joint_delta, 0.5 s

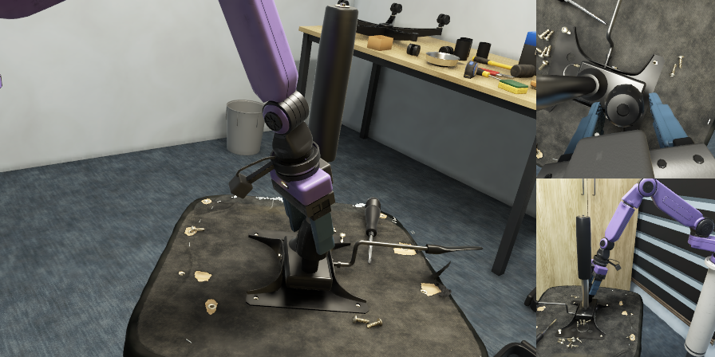R joints 14 -32 58 97 49 10 -70, 569 132 819, 27 22 -94, 64 -77 0, 61. Camera 580 -610 1247, -11 90 -42, 98 16 10

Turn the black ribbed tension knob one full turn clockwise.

R481546338631415529562533
